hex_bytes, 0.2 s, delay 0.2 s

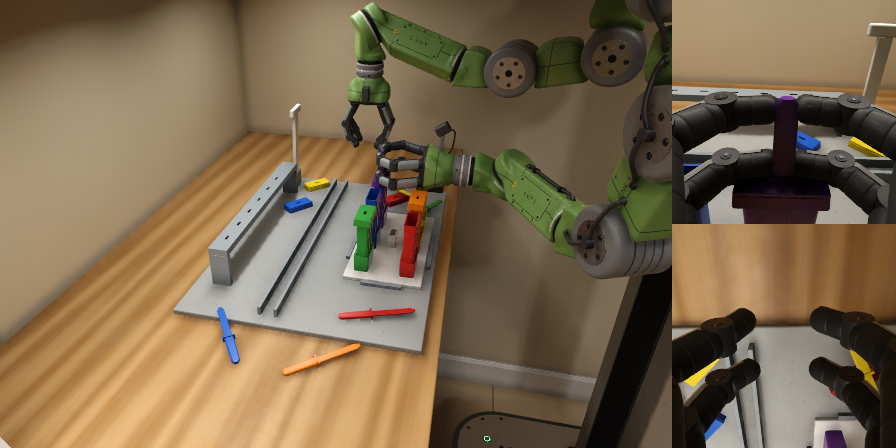R 73 440 1184, 0 100 0, 97 0 -24, 32, tips 18 -24 147, 18 24 146, -18 24 147, -18 -24 147. L 74 401 956, -97 0 25, 25 -2 97, 6, tips 19 12 129, 18 -10 129, -18 -12 129, -18 12 129. Base. Camera 549, 0 49 87, 100 0 0

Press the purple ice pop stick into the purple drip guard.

8087F380A800800800BDE80080080080080080080080080080080080084380D80B800800800FFF800800800800800800800800800800800800800800800
